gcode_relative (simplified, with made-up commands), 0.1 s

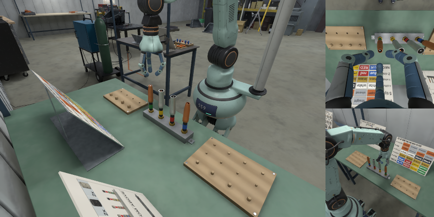R 395 -103 235, 1 -1 -100, 49 87 0, 32, tips 0 -24 146, 21 12 146, -21 12 146. Base. Camera 833 404 496, -59 -58 -56, -71 70 2

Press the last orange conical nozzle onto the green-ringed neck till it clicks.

G91 G1 X-9.0 Y-0.1 Z12.1 A0.0 B0.0 C0.0 S32.2
